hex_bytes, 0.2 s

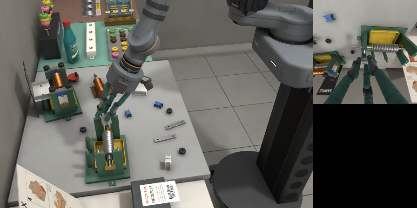R -174 686 776, -47 88 -8, 73 34 -59, 23. Base. Camera 821, 0 64 77, 100 0 0

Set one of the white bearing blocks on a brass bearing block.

7FA81A7F78007F9639D90800800800
